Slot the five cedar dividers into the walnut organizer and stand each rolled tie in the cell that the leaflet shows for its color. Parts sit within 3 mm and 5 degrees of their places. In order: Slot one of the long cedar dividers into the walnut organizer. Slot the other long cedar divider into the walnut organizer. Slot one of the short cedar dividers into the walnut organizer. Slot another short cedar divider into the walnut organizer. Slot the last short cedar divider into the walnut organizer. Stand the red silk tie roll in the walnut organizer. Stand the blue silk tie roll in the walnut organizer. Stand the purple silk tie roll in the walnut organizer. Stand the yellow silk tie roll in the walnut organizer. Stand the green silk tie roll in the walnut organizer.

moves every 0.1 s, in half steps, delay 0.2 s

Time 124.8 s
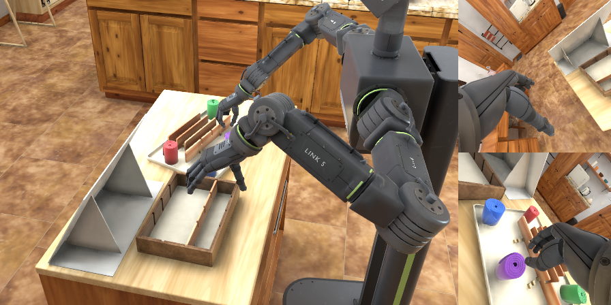C535 R496732627499600499400499498015t512525605i520553605m505553606r492534555l482533550e577650660 L493654441500600500600500492081t513510603i518411604m503410605r489410602l476412586e576641404

R440502543500564498500
R440506541500560498500e439512477
R447522535501550498500e434514472
R457536527502540500500
R473540517502528500500
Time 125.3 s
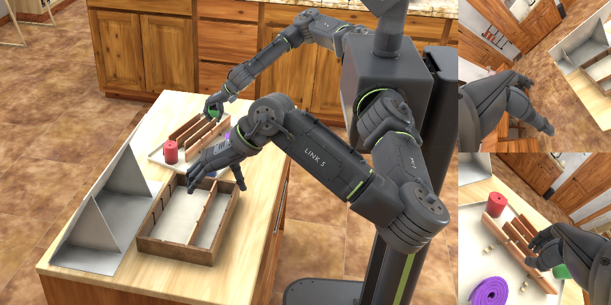C535 R484733636500600499409500540015t512525605i520553605m505553606r492534555l482533550e566653656 L493654441500600500600500492081t513510603i518411604m503410605r489410602l476412586e576641404

R488538509
R497524505
hold
hold
hold
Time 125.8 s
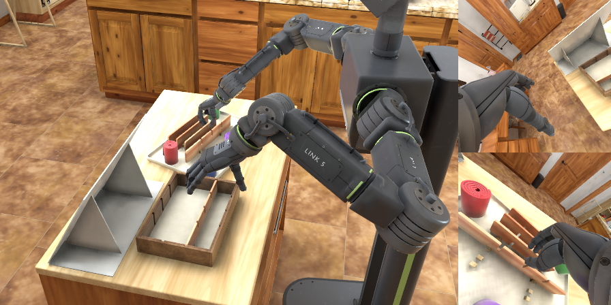C535 R480740638500600500414500551015t512525605i520553605m505553606r492534555l482533550e560657653 L493654441500600500600500492081t513510603i518411604m503410605r489410602l476412586e576641404

R502500500
hold
Rt500496500i498494500m498493500
hold
Ri498494500
Ri499496500m500498499
Rt500499500
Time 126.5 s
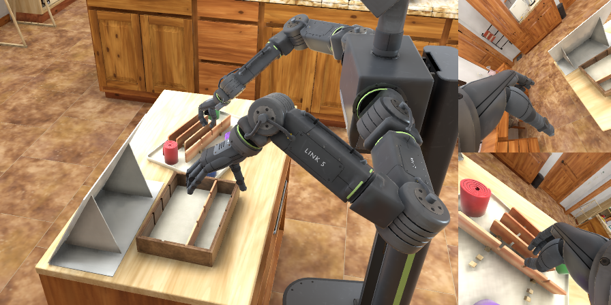C535 R480740638500600500414500551013t512522605i518548606m503548606r492534555l482533550e560657653 L493654441500600500600500492081t513510603i518411604m503410605r489410602l476412586e576641404

hold
hold
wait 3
R502516501
R502532501
R502544501
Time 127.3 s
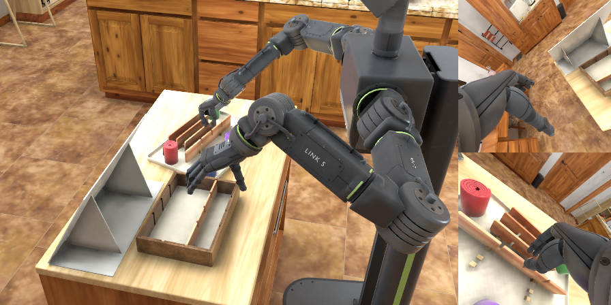C535 R480740638500600500414500551012t512521605i518545606m503546605r492534555l482533550e560657653 L493654441500600500600500492081t513510603i518411604m503410605r489410602l476412586e576641404

R502546501
R504538499
R506528499
R505516497
hold
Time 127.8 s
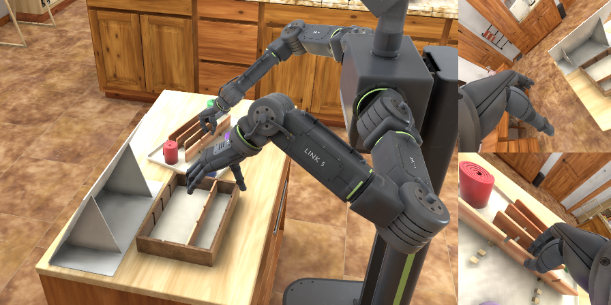C535 R481749638500600500414500551012t512521605i518545606m503546605r492534555l482533550e558662651 L493654441500600500600500492081t513510603i518411604m503410605r489410602l476412586e576641404

hold
hold
hold
Rt501512500
hold
hold
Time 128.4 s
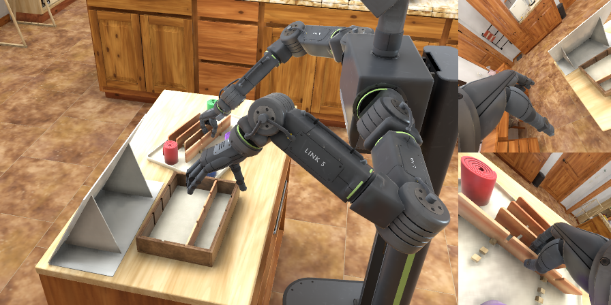C535 R481750638500600500414500551010t512523605i518545606m503546605r492534555l482533550e558662650 L493654441500600500600500492081t513510603i518411604m503410605r489410602l476412586e576641404

Rt500506499
Rt500507498i500499499
Rt500509497i500500499
Rt501510497
Rt501511497i500497498
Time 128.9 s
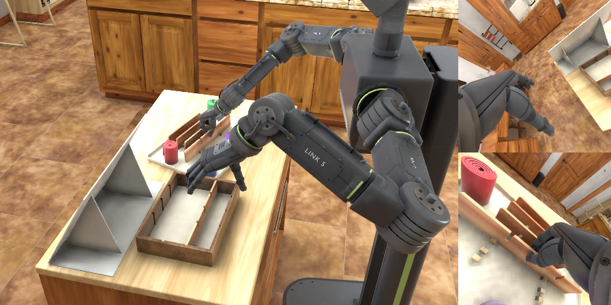C535 R481750638500600500414500551003t513532605i518548606m503548605r492534555l482533550e558662650 L493654441500600500600500492081t513510603i518411604m503410605r489410602l476412586e576641404

Ri499494498m500497499
Rt500509497i499492498m500495499
hold
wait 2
R504496499
R506492499
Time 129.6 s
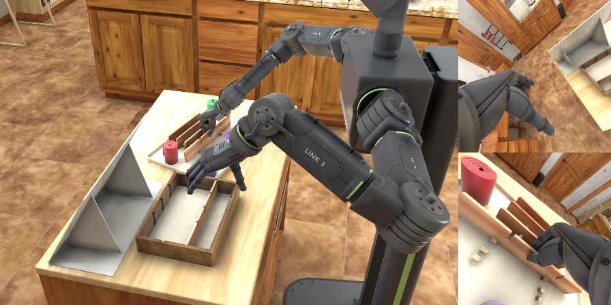C535 R481750638500600500414500551002t512533605i517547606m503547606r492534555l482533550e558662650 L493654441500600500600500492081t513510603i518411604m503410605r489410602l476412586e576641404

R506476499
R504456499
R504428499
R502404500e522454522
R501390485500496500500t499501500i500498500m500500499e523450521
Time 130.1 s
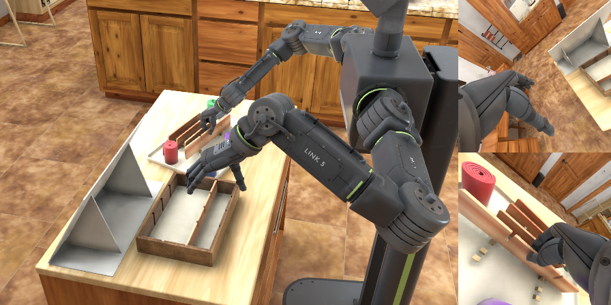C535 R481746638500600500414500551002t512533605i517547606m503547606r492534555l482533550e560659653 L493654441500600500600500492081t513510603i518411604m503410605r489410602l476412586e576641404

R496392466498488500500t499501499i501497499m501499498e511454514
R490420424498474499500t499502499i501495499m501499498
R482454381500462498500t499504498i501495498m501498498
R477480351500456498500t500507497i500496498
R474492338500454498500t501509496i499500499m500497498
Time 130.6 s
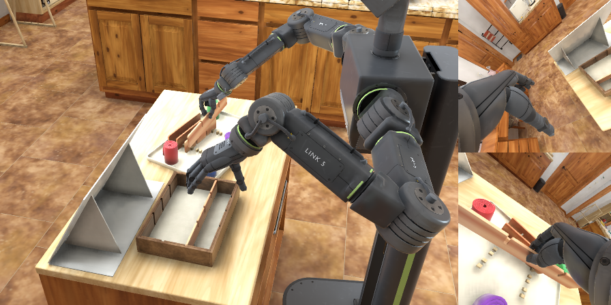C535 R480726630500600500410500543003t511531605i519545606m504548605r492534555l482533550e561652654 L493654441500600500600500492081t513510603i518411604m503410605r489410602l476412586e576641404

R474496336500460498500e417510446
R475498333500466498500e413510436
R475498333498474499500e407514421
R475498333498482499500e409518410
R475498333e410518398
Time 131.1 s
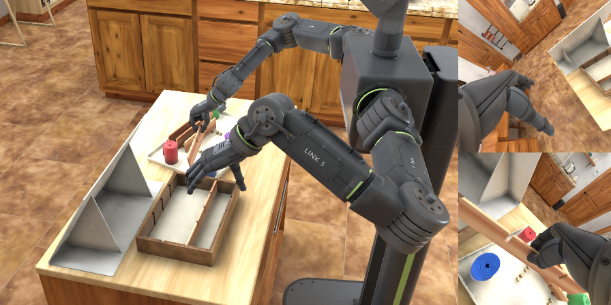C535 R474725596502600501401501516002t512533603i518548606m504548604r492534555l482533550e544654643 L493654441500600500600500492081t513510603i518411604m503410605r489410602l476412586e576641404

R476498335e416522386
R476498335500506500500e421520373
R476498335500512500500e430524360
R477498341500520500500e440518350
R479502351498524500500e449502344
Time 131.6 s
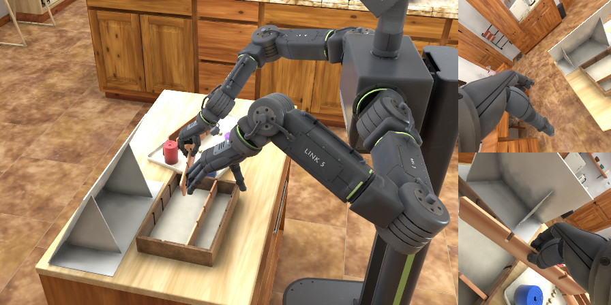C535 R468725561503600500401503512002t512533603i518548606m504548604r492534555l482533550e526658619 L493654441500600500600500492081t513510603i518411604m503410605r489410602l476412586e576641404

R484516379498522500500e465504358
R489528408498518500500
R493534444500512502500
R497532472
R500522492500504502500
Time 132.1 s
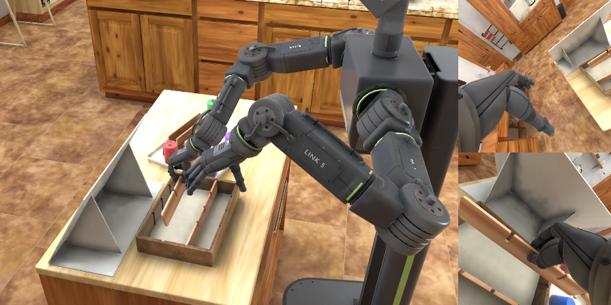C535 R464728534504600499404504526002t512533603i518548606m504548604r492534555l482533550e520661592 L493654440500600500600500492081t513510603i518411604m503410605r489410602l476412586e576641404

hold
hold
hold
hold
R503506503498498509500
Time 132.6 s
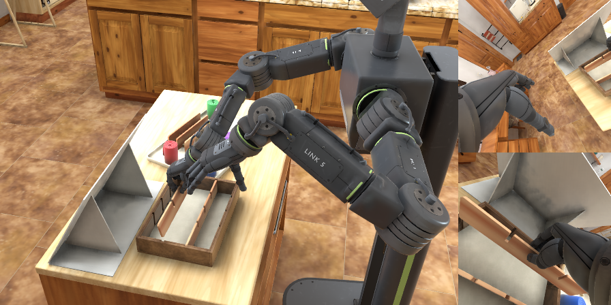C535 R464732532503600500404503528002t512533603i518548606m504548604r492534555l482533550e520663589 L493654441500600500600500492081t513510603i518411604m503410605r489410602l476412586e576641404

R505512503498496517500
R507516504497494523500
R507516504496494526500
R507516504495494524500
R507516503497496521500
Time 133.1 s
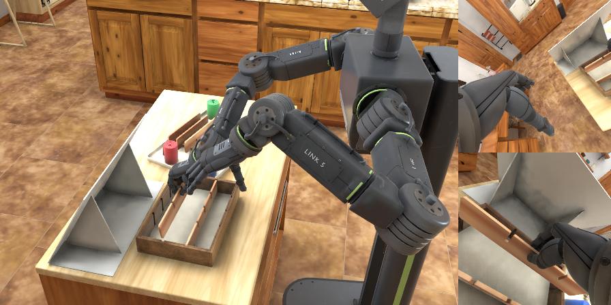C535 R464734532492600498404493526002t512533603i518548606m504548604r492534555l482533550e521665592 L493654441500600500600500492081t513510603i518411604m503410605r489410602l476412586e576641404

hold
hold
hold
hold
hold
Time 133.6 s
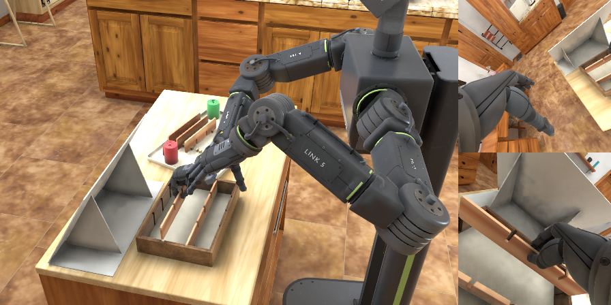C535 R464736532483598497404484524002t512533603i518548606m504548604r492534555l482533550e522667593 L493654441500600500600500492081t513510603i518411604m503410605r489410602l476412586e576641404

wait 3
R503498503499498502500
R505500503
R505506503
R503514503
R502518501
R502516501
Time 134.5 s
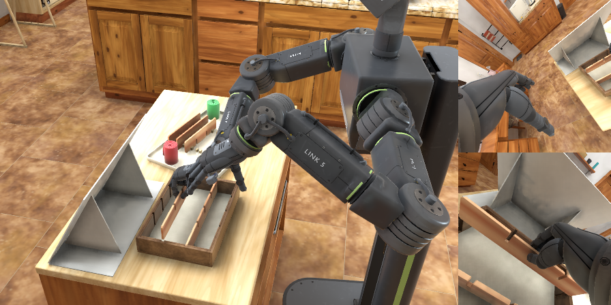C535 R464737532482598496404484523002t512533603i518548606m504548604r492534555l482533550e522668593 L493654441500600500600500492081t513510603i518411604m503410605r489410602l476412586e576641404

R502510501e500500492
hold
hold
hold
hold
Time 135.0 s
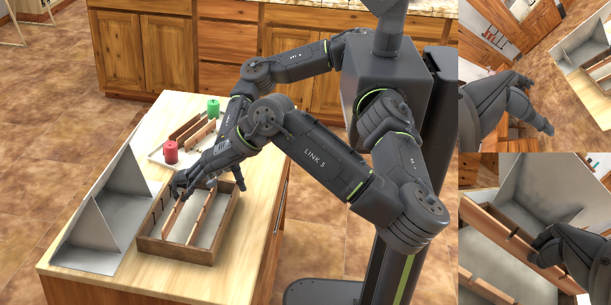C535 R464740532482598496404484523002t512533603i518548606m504548604r492534555l482533550e522669592 L493654441500600500600500492081t513510603i518411604m503410605r489410602l476412586e576641404

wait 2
R502500501
R502514501
R502528501
R500538502
R502542501
R502536501
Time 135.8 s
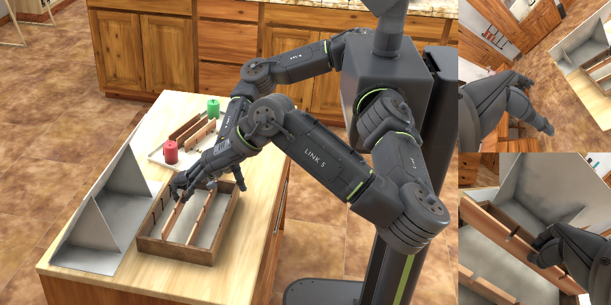C535 R464743532482598496404484523002t512533603i518548606m504548604r492534555l482533550e523671591 L493654441500600500600500492081t513510603i518411604m503410605r489410602l476412586e576641404

R503528503
R502514501
hold
hold
R502500501
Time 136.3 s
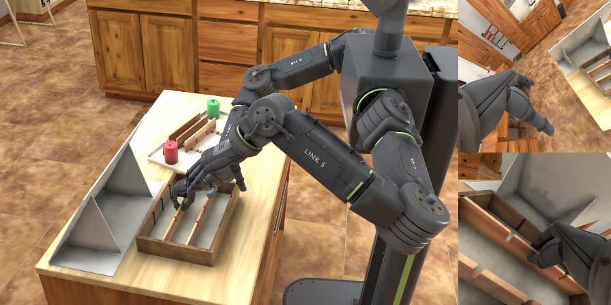C535 R464749532482598496404484523002t512533603i518548606m504548604r492534555l482533550e524674589 L493654441500600500600500492081t513510603i518411604m503410605r489410602l476412586e576641404

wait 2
Rt500500501i500499500m500499501
R502496501t500499500i500499500m500499500
R502476501i500501500m500501500
R501450504t500499499i500502499m500502499e487468515
R500420518t500498500i500503500m500503500e482450535
R499406541502502500500t500497500i500503500m500503500e482438554
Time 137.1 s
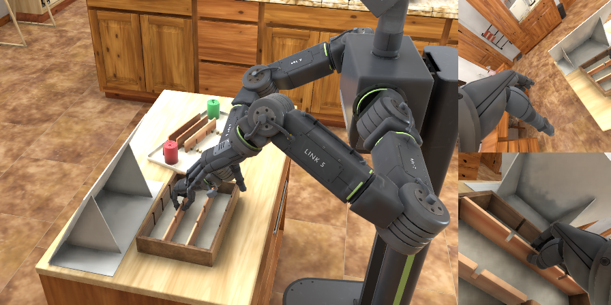C535 R464746532482598496404483523005t512531603i518549606m504549605r492534555l482533550e524673591 L493654441500600500600500492081t513510603i518411604m503410605r489410602l476412586e576641404

R497422583501506498500t500496500i501504500e495446583
R494448623501510494500t500496501m501502501e507456601
R491474652500512492500e520466610
R490488665502512491500t501498501i501500500m501501500e530470610
R490496669502512491500e537474604
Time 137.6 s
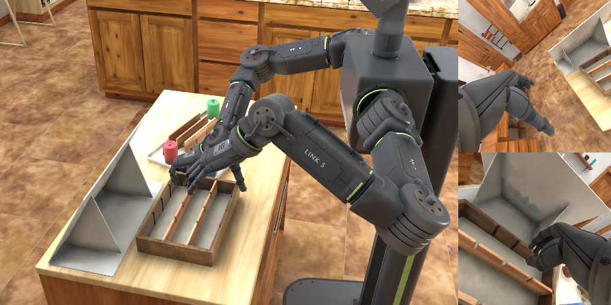C535 R463732550484599497405485528014t512526604i519554605m505553605r492534555l482533550e523662608 L493654441500600500600500492081t513510603i518411604m503410605r489410602l476412586e576641404

R490498669503512493500e541474597
R490498669501512494500m500501500e546474592
R490498669500512492500
R490498669500514492500
R490498669500514492500
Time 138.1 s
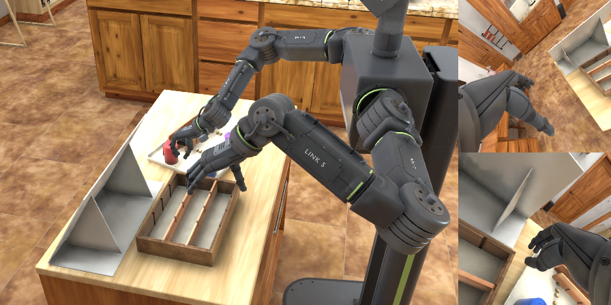C535 R461732585489599499407490535016t513525605i520553605m505554605r492534555l482533550e532657629 L493654441500600500600500492081t513510603i518411604m503410605r489410602l476412586e576641404

R490498669501512494500e544480555
R490498669501512494500e537482545
R490498667501512494500e533484535
R490498667501514494500e527490527
R491500660501512494500e514496515
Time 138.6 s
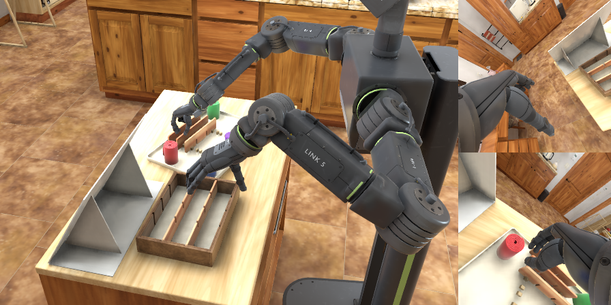C535 R458732620495600500410496544016t513525605i520553605m505554605r492534555l482533550e541653641 L493654441500600500600500492081t513510603i518411604m503410605r489410602l476412586e576641404

R492504650501512494500
R494518623501510496500
R495532592501508498500
R497540556
R499536529
